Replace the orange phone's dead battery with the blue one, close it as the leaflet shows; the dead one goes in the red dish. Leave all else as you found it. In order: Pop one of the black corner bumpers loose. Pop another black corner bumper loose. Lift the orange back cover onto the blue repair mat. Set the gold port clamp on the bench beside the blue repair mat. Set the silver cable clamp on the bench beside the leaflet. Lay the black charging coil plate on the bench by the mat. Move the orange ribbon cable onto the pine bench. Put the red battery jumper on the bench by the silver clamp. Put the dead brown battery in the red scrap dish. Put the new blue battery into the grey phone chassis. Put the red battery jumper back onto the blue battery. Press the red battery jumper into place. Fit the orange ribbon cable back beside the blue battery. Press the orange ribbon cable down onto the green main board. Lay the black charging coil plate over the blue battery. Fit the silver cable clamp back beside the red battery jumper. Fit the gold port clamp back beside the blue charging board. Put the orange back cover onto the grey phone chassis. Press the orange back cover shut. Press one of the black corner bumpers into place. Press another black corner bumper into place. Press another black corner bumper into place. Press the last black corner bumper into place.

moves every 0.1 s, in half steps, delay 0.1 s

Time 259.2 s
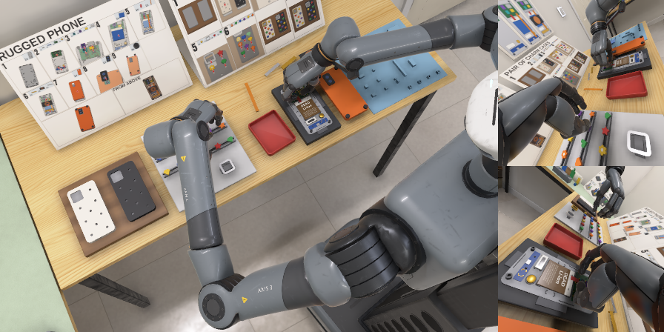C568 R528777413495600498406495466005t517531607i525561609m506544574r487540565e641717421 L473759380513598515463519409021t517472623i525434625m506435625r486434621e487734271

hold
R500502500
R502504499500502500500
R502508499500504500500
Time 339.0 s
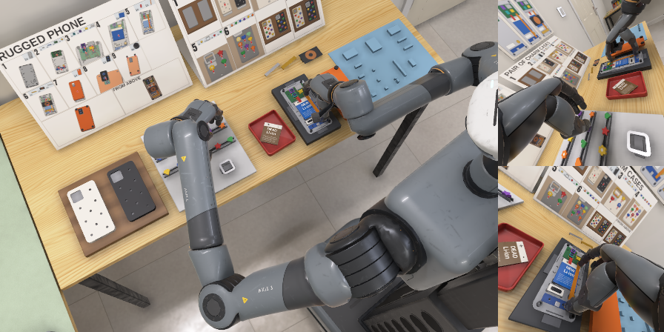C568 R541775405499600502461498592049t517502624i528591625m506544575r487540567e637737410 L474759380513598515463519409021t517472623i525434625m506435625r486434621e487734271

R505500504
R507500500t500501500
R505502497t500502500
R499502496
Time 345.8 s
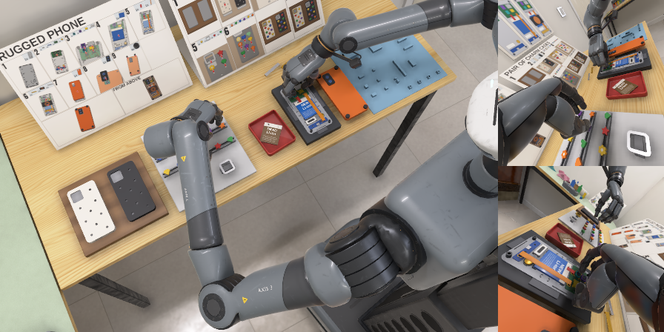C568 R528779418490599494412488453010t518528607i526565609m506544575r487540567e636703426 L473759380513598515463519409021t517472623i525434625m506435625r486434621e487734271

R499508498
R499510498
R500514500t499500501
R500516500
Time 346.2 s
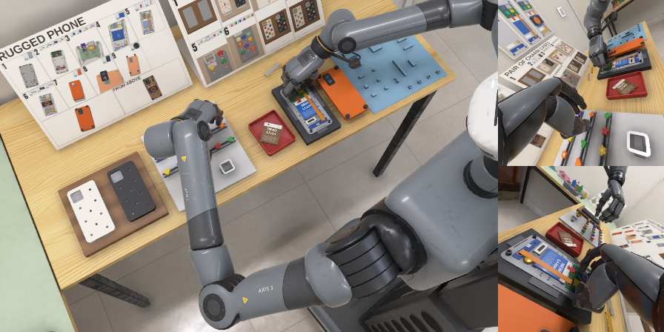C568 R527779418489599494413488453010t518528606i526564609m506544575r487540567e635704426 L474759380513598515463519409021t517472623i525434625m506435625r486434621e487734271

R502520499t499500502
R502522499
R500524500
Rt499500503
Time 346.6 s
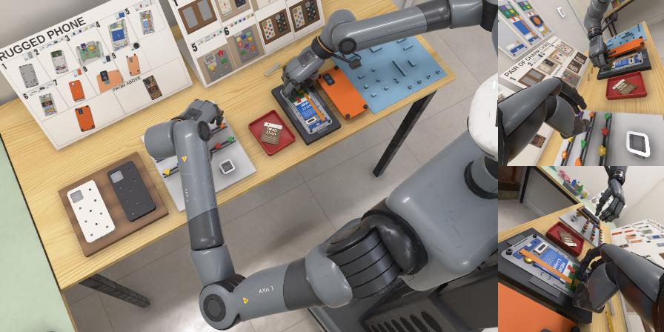C568 R528779418489599494413488453009t517528606i526565608m506544575r487540567e635704426 L474759380513598515463519409021t517472623i525434625m506435625r486434621e487734271

Ri500500501
hold
Rt499499504
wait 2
R500520500t499499504i500500501
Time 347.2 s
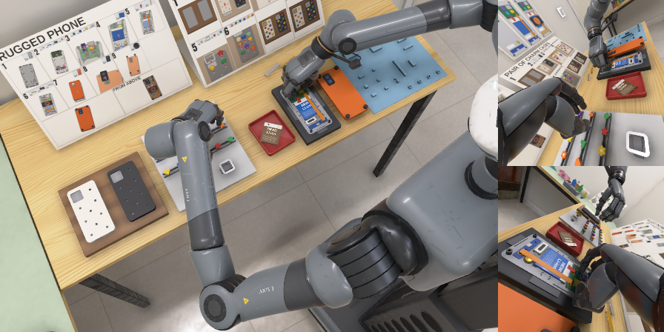C568 R528779418489599494413488453009t517528606i526565609m506544575r487540567e635704426 L474759380513598515463519409021t517472623i525434625m506435625r486434621e487734271

R500516500
R499514498t499499504i500500501
R499510498t499498504
R499506498
R499502498
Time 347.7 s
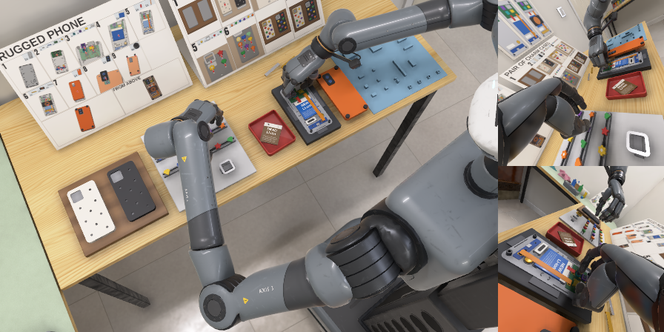C568 R528779418490599494413488453009t517529608i526565610m506544575r487540567e635704426 L474759380513598515463519409021t517472623i525434625m506435625r486434621e487734271

R500500500i500500499
R500496500t499499501
R500492500
R500490500t500499499
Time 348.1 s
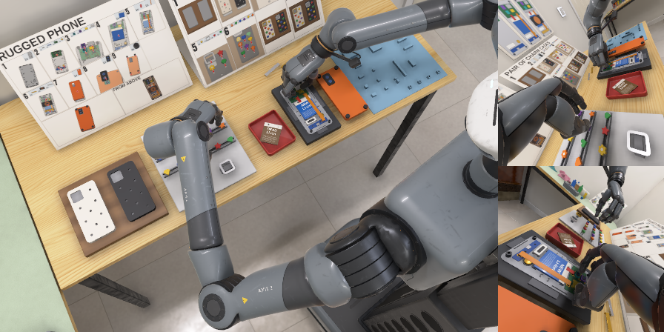C568 R527778417490599494413488453010t517528610i526565609m506544575r487540567e636703426 L473759380513598515463519409021t517472623i525434625m506435625r486434621e487734271

Rt501500498
Rt501501498
hold
Rt500500499
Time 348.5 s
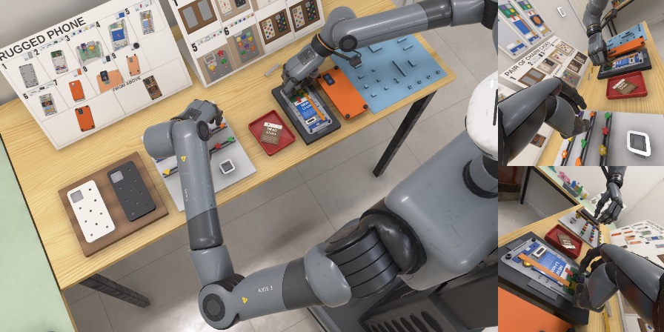C568 R528777417490599494413488453010t517528608i526565609m506544575r487540567e636703426 L473759380513598515463519409021t517472623i525434625m506435625r486434621e487734271

R502498496
R512496478502504496500
R525494457503506493500
R536494443502510496500e529472500
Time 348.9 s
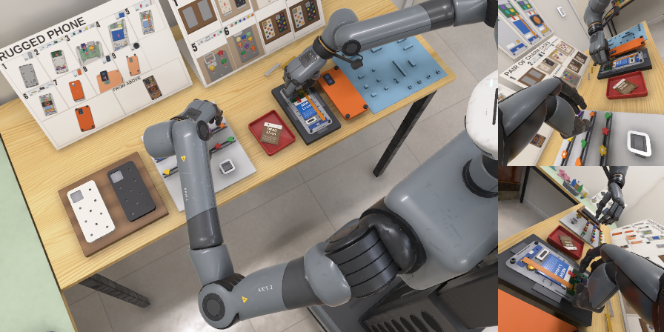C568 R530776413492600495411491455010t517528608i526565609m506544575r487540567e639700426 L473759381513598515463519409021t517472623i525434625m506435625r486434621e487734271

R544498433502512499500e538480496
R545500427500512500500e547500491
R543502431498512501500
R529506450498508501500
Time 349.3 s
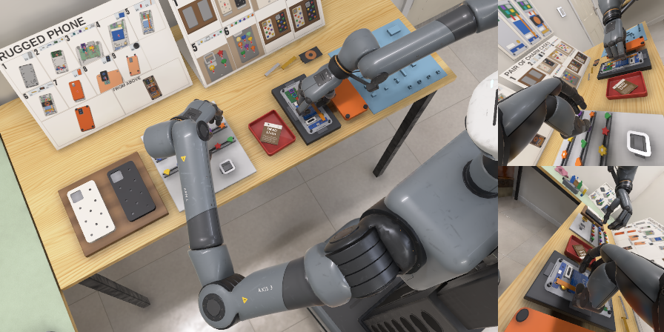C568 R540776398492600496407491463010t517528608i526565609m506544575r487540567e648699424 L473759380513598515463519409021t517472623i525434625m506435625r486434621e487734271

R516510470500504500500
R507508486
hold
hold
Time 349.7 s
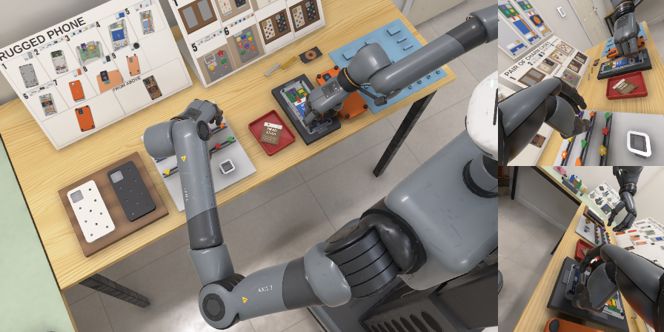C568 R542777394492600496407491465010t517528608i526565609m506544575r487540567e651702423 L473759380513598515463519409021t517472623i525434625m506435625r486434621e487734271

hold
R501504502
R502510503
R501510502
R500506500
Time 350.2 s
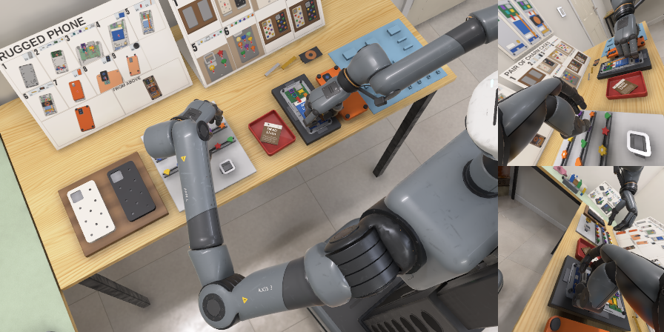C568 R542779394492600496407491465010t517528608i526565609m506544575r487540567e651703423 L473759380513598515463519409021t517472623i525434625m506435625r486434621e487734271

R499504498
R499502498500502500500
R497502499
hold
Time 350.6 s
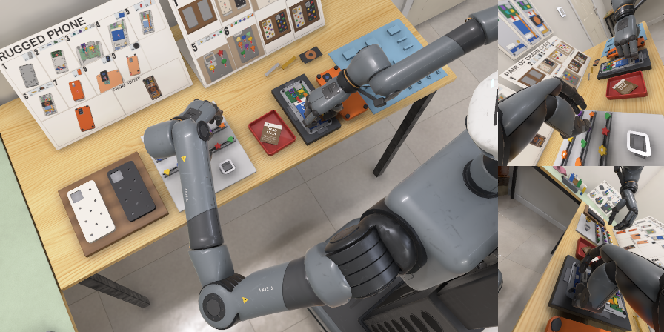C568 R542779394492600497407491466010t517527607i526565609m506544575r487540567e651703423 L474759380513598515463519409021t517472623i525434625m506435625r486434621e487734271

R499502498t500501500
R499502498
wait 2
R500488500501500494500t501494501i501506500
R498474501503502491500t501489501i501512500
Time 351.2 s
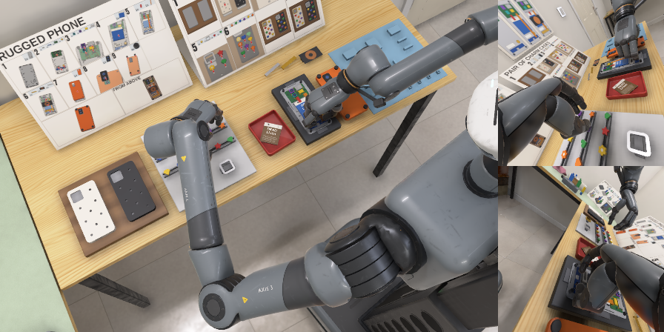C568 R542778394493600497406493466012t517527607i526566609m506544575r487540567e650703423 L474759380513598515463519409021t517472623i525434625m506435625r486434621e487734271

R497474514503510491500t500488502
R499484527503520493500t500494500
R501492538501528497500
R500498543500532500500t500500499
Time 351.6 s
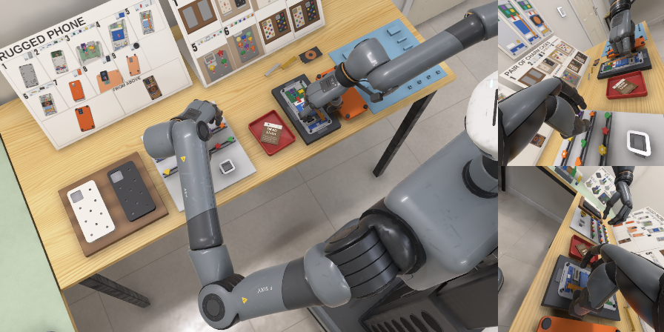C568 R542774399498600499402498479028t518516608i527577609m506544575r487540567e651701423 L473759380513598515463519409021t517472623i525434625m506435625r486434621e487734271

R498500544500534500500
R498500544500536500500
R500500543500536500500
R501500545500534500500
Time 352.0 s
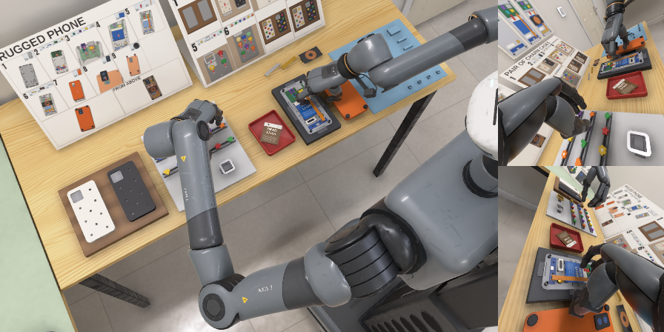C568 R541774409498600499400498505027t518516608i527577609m506544575r487540567e653705422 L473759380513598515463519409021t517472623i525434625m506435625r486434621e487734271

R499500546500534500500
R498502544502534499500
R498502544502534499500e497510499
R498500544501536502500
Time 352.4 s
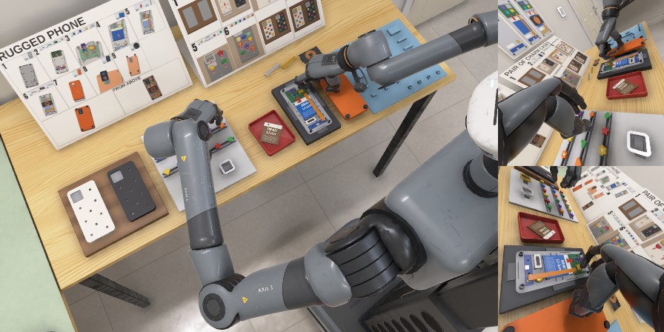C568 R541774419499600499405499531027t518516608i527577609m506544575r487540567e654708421 L473759380513598515463519409021t517472623i525434625m506435625r486434621e487734271

R500498543501536502500
R500500543502534499500
R500500543502534499500
R498500544500534500500
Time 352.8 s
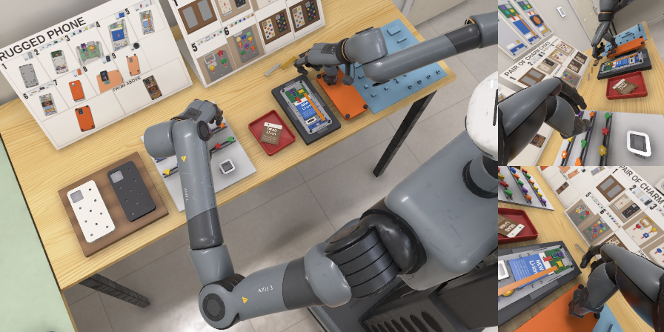C568 R541774429498600500417499555027t518516608i527577609m506544575r487540567e652711421 L474759380513598515463519409021t517472623i525434625m506435625r486434621e487734271

R498500544500534500500
R499500546502536499500
R498500544502534499500
R498500544500534500500e476506504
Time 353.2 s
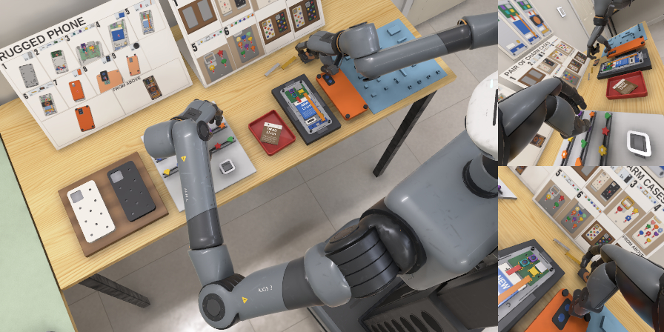C568 R541774439499600501434499575027t518516608i527577609m506544575r487540567e648714421 L473759380513598515463519409021t517472623i525434625m506435625r486434621e487734271

R498500544500534500500
R499500542502534499500
R499502539502534499500
R498504537500530500500
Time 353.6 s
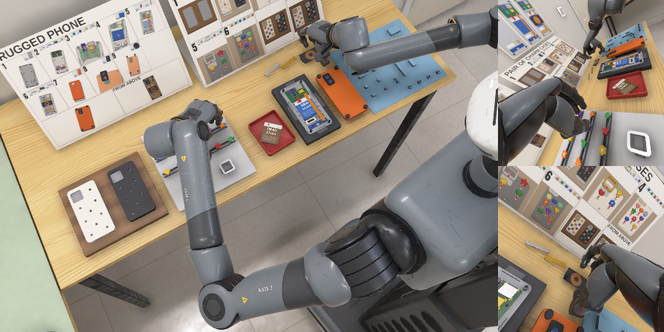C568 R540774447500600501453499588027t518516608i527577609m506544575r487540567e644715421 L473759380513598515463519409021t517472623i525434625m506435625r486434621e487734271

R499514527500520500500
R499524513
R501532502
R502532499
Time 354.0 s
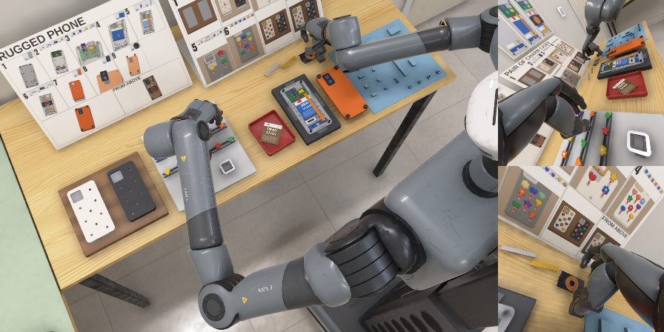C568 R540779452500600500464499593027t518516608i527577609m506544575r487540567e640719421 L473759380513598515463519409021t517472623i525434625m506435625r486434621e487734271

R500520500501502502500
R500508500
R500500500500500500500
hold
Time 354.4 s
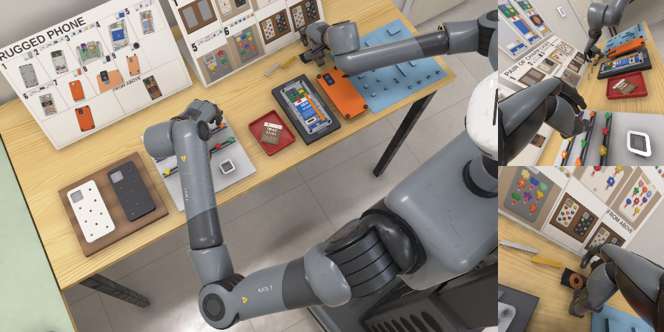C568 R540782452499600501465499594027t518516608i527577609m506544575r487540567e640720420 L473759380513598515463519409021t517472623i525434625m506435625r486434621e487734271

hold
R500506500
R499512498
R499516498499498498500
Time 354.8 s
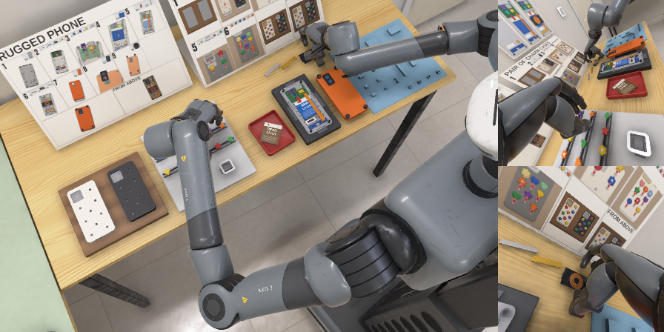C568 R540783452499600501465499594027t518516608i527577609m506544575r487540567e640721420 L473759380513598515463519409021t517472623i525434625m506435625r486434621e487734271

R499514498
R500508500
hold
hold
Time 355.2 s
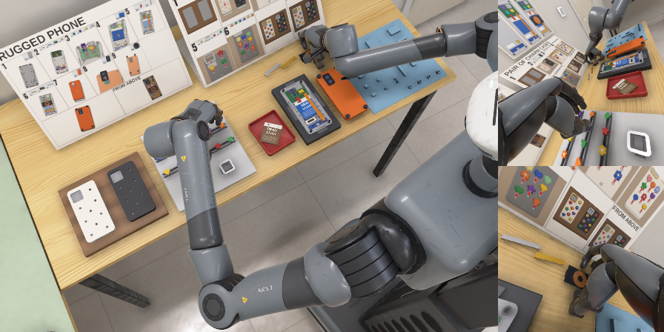C568 R540785452500600500464500593027t518516608i527577609m506544575r487540567e639721420 L473759380513598515463519409021t517472623i525434625m506435625r486434621e487734271

R500500500t500503500i500497500
Rt500505500i500495500
Rt500505500
Ri500495500
Rt500502500i500495500
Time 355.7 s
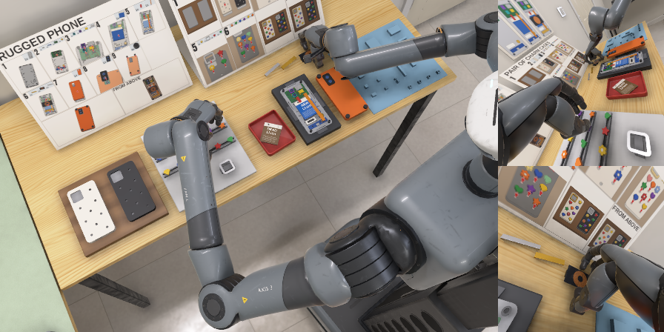C568 R540785452500600500464500593020t518521608i526571609m506544575r487540567e639722420 L473759380513598515463519409021t517472623i525434625m506435625r486434621e487734271

Rt500502500i500495500
Rt500502500i500495500
Rt500499499i500499499
Rt500502499i500498499m500500498r500500498
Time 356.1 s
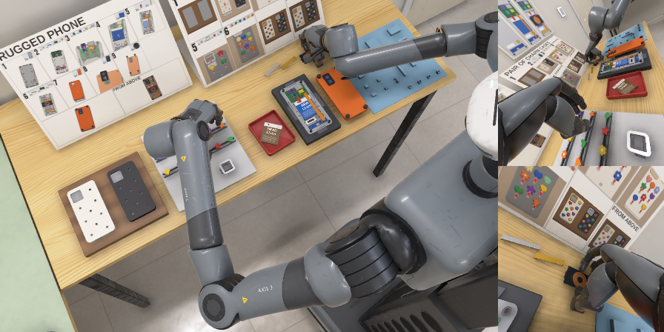C568 R540785452500600500464500593017t517522608i526567609m506544575r487540567e639721420 L473759380513598515463519409021t517472623i525434625m506435625r486434621e487734271

Rm500500497r500500497
Rt500504499i500497499m500500497
Ri499496499m500500497r500500497
Ri500495499m500500497
Rr500501498
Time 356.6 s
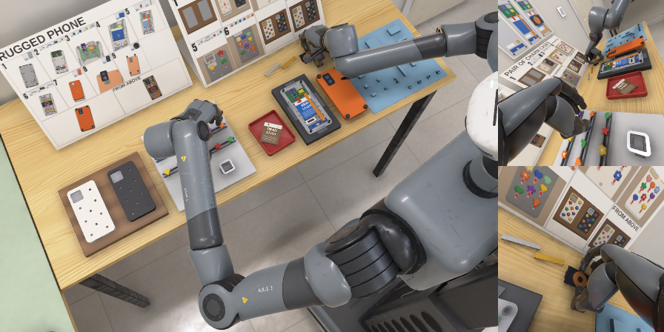C568 R540785452500600500464500593016t517523608i526568609m506544571r487540564e639721420 L473759380513598515463519409021t517472623i525434625m506435625r486434621e487734271

hold
hold
Ri500497498
Rt500498500i500502500m500500502r500499502
Rt500494501i501507500m500500505r500499504
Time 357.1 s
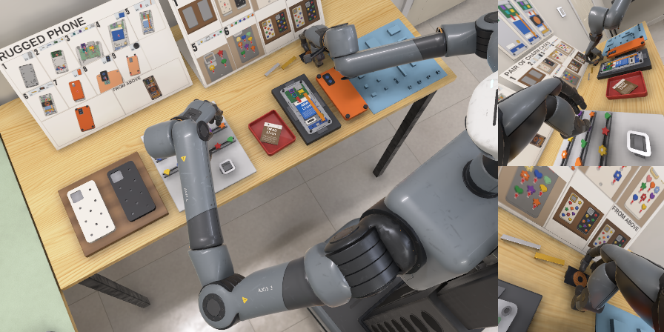C568 R540785452500600500464500593015t517524607i526567609m506544570r487541562e639721420 L473759380513598515463519409021t517472623i525434625m506435625r486434621e487734271

Rt500492501i501509500m500500505r500499505
Rt500494500i501509500
hold
Ri500501500
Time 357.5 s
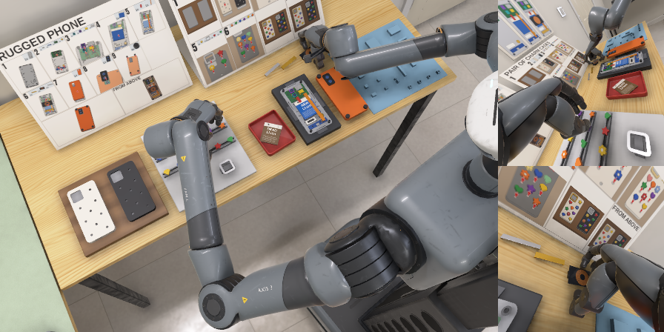C568 R540785452500600500464500593028t517516608i527578609m506544575r487540567e639722420 L473759380513598515463519409021t517472623i525434625m506435625r486434621e487734271

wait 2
Ri500499500
R500496500
R500488500e502488506
R500486500
hold
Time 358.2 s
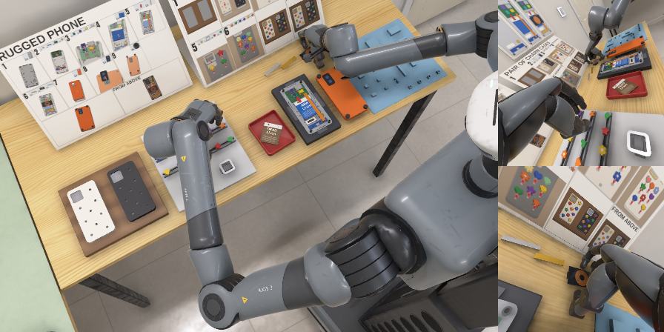C568 R540784452500600501464500593028t517516608i527576609m506544575r487540567e639720420 L473759380513598515463519409021t517472623i525434625m506435625r486434621e487734271

hold
hold
R500484500t500495506i500506506
R500468500t500490512i501511513
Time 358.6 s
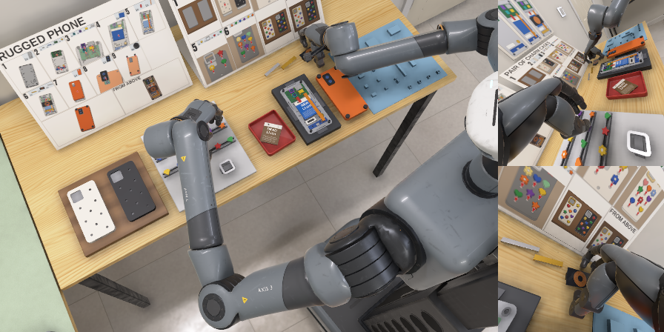C568 R540782452500600500464500593030t517515609i527578611m506544575r487540567e639719421 L473759380513598515463519409021t517472623i525434625m506435625r486434621e487734271

R500462500t500487514i501512514
R502464499
R500464500t500496504
R501466497i500500501
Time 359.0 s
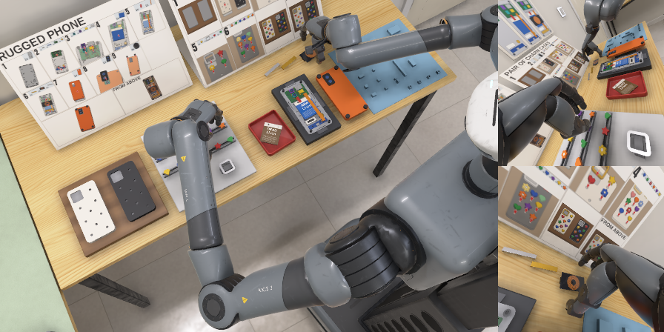C568 R540774452500600500464500593049t517502623i528590624m506544575r487540567e640717422 L473759380513598515463519409021t517472623i525434625m506435625r486434621e487734271

R500470486
R501476468
R503484438500498500500e504498499
R503494410e502506496
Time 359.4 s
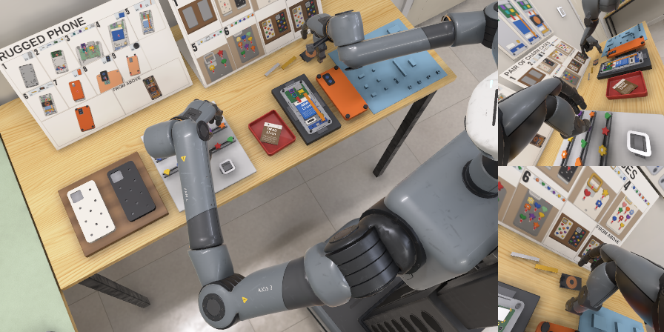C568 R540769444500600500463500593048t517502624i528590625m506544575r487540567e641715422 L473759381513598515463519409021t517472623i525434625m506435625r486434621e487734271

R502500398500498500500e497514495
R501502396
R500500397500498500500
R501502399500496500500
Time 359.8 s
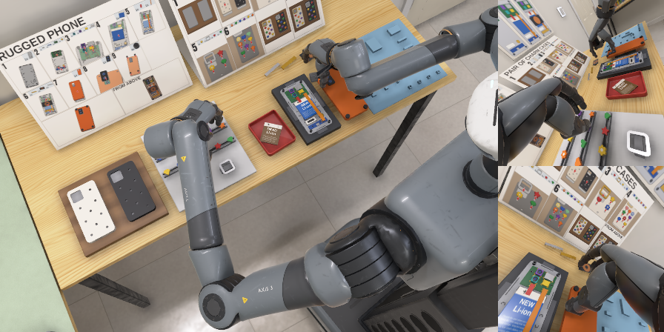C568 R540768424499600501462499593048t517502623i528590625m506544575r487540567e640718421 L474759380513598515463519409021t517472623i525434625m506435625r486434621e487734271

R502504408
R503510424e476522492
R501520454
R500526481
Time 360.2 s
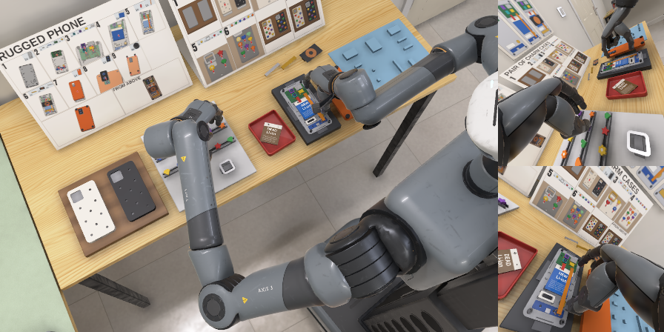C568 R541771406499600501461499592048t517502623i528590625m506544575r487540567e635725418 L473759380513598515463519409021t517472623i525434625m506435625r486434621e487734271

R499520496
R500508500
hold
hold
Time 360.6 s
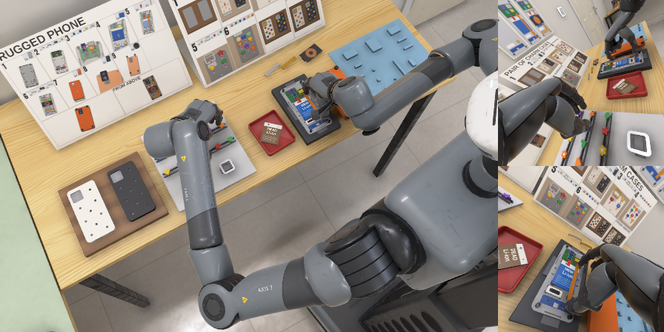C568 R541773405499600501461499592048t517502623i528590625m506544575r487540567e635726418 L473759380513598515463519409021t517472623i525434625m506435625r486434621e487734271

R500504500503498501500
R502508499
R502508499504500502500
R502508499504500502500
R502506499503500501500
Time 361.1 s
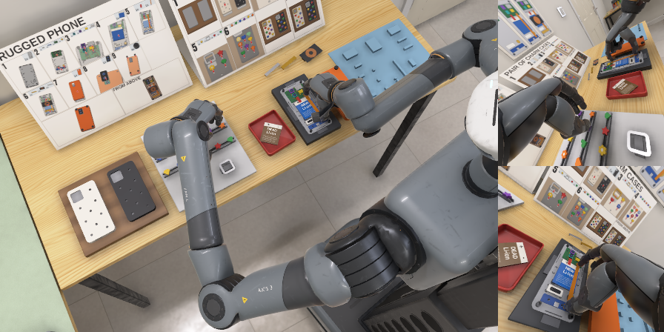C568 R541775405498600503460496592048t517502623i528590625m506544575r487540567e635727417 L473759380513598515463519409021t517472623i525434625m506435625r486434621e487734271

hold
hold
R500502500
R499502498
hold
